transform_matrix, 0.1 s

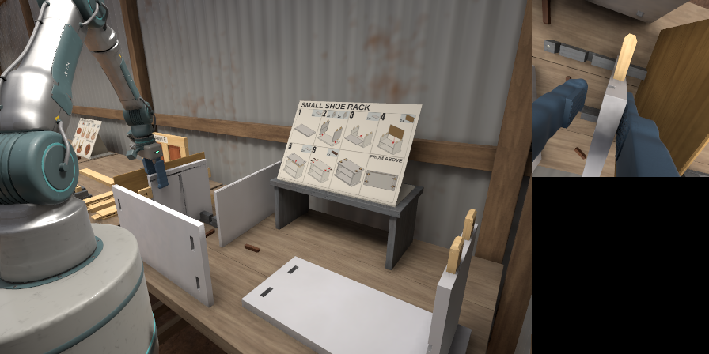R 546 189 994, 6 -3 -100, 35 94 0, 40. Base. Camera -284 -555 1361, 88 34 -33, 34 -94 -5
matrix: -0.936 0.346 0.064 0.546 0.345 0.938 -0.028 0.189 -0.070 -0.004 -0.998 0.994; gripper: 0.040
base: 0.000 0.000 0.000

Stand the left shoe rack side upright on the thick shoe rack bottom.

matrix: -0.936 0.347 0.067 0.547 0.346 0.938 -0.027 0.188 -0.073 -0.002 -0.997 0.968
